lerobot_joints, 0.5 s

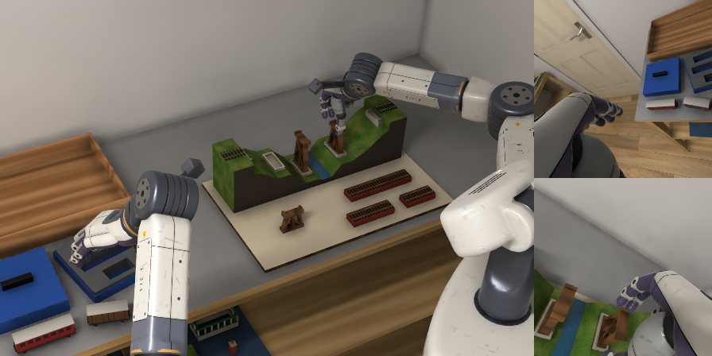R joints 114 74 -120 77 -112 61 -124, 579 -627 155, 1 0 -100, 70 -72 0, 56, tips 15 12 124, 24 82 125, 6 82 125, -10 41 64, -22 40 58. L joints 98 34 -62 91 66 -101 50, 605 156 369, 0 0 -100, -100 0 0, 96, tips 15 12 123, 21 -106 124, 4 -106 125, -13 -107 122, -28 -104 102. Torso joints 657. Base. Camera -33 927 1373, 34 -69 -64, -88 -47 3
{"right_j1.pos": 114.3, "right_j2.pos": 73.8, "right_j3.pos": -120.2, "right_j4.pos": 76.6, "right_j5.pos": -111.9, "right_j6.pos": 60.9, "right_j7.pos": -124.4, "right_grip.pos": 58, "right_thumb_x.pos": 14.9, "right_thumb_y.pos": 11.5, "right_thumb_z.pos": 124.3, "right_index_x.pos": 23.7, "right_index_y.pos": 82.1, "right_index_z.pos": 125.4, "right_middle_x.pos": 6.1, "right_middle_y.pos": 82.2, "right_middle_z.pos": 125.5, "right_ring_x.pos": -9.9, "right_ring_y.pos": 40.6, "right_ring_z.pos": 64.1, "right_little_x.pos": -21.9, "right_little_y.pos": 39.7, "right_little_z.pos": 58.4, "left_j1.pos": 98.5, "left_j2.pos": 33.6, "left_j3.pos": -61.9, "left_j4.pos": 91.3, "left_j5.pos": 66.4, "left_j6.pos": -101.0, "left_j7.pos": 49.6, "left_grip.pos": 100, "left_thumb_x.pos": 15.0, "left_thumb_y.pos": 12.0, "left_thumb_z.pos": 123.1, "left_index_x.pos": 21.1, "left_index_y.pos": -105.6, "left_index_z.pos": 124.2, "left_middle_x.pos": 4.0, "left_middle_y.pos": -106.2, "left_middle_z.pos": 125.3, "left_ring_x.pos": -12.6, "left_ring_y.pos": -106.9, "left_ring_z.pos": 121.5, "left_little_x.pos": -28.2, "left_little_y.pos": -104.4, "left_little_z.pos": 102.2, "t1.pos": 657.0, "forward.pos": 0.0, "left.pos": 0.0, "turn_left.pos": 0.0}

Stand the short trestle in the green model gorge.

{"right_j1.pos": 116.1, "right_j2.pos": 66.6, "right_j3.pos": -123.4, "right_j4.pos": 84.3, "right_j5.pos": -116.3, "right_j6.pos": 78.7, "right_j7.pos": -91.8, "right_grip.pos": 60, "right_thumb_x.pos": 15.0, "right_thumb_y.pos": 11.4, "right_thumb_z.pos": 124.4, "right_index_x.pos": 23.7, "right_index_y.pos": 82.4, "right_index_z.pos": 125.4, "right_middle_x.pos": 6.0, "right_middle_y.pos": 82.4, "right_middle_z.pos": 125.5, "right_ring_x.pos": -9.9, "right_ring_y.pos": 40.6, "right_ring_z.pos": 65.0, "right_little_x.pos": -21.3, "right_little_y.pos": 38.7, "right_little_z.pos": 60.0, "left_j1.pos": 98.5, "left_j2.pos": 33.6, "left_j3.pos": -61.9, "left_j4.pos": 91.3, "left_j5.pos": 66.4, "left_j6.pos": -101.0, "left_j7.pos": 49.6, "left_grip.pos": 100, "left_thumb_x.pos": 15.0, "left_thumb_y.pos": 12.0, "left_thumb_z.pos": 123.1, "left_index_x.pos": 21.1, "left_index_y.pos": -105.6, "left_index_z.pos": 124.2, "left_middle_x.pos": 4.0, "left_middle_y.pos": -106.2, "left_middle_z.pos": 125.3, "left_ring_x.pos": -12.6, "left_ring_y.pos": -106.9, "left_ring_z.pos": 121.5, "left_little_x.pos": -28.2, "left_little_y.pos": -104.4, "left_little_z.pos": 102.2, "t1.pos": 656.7, "forward.pos": 0.1, "left.pos": 0.2, "turn_left.pos": 0.0}
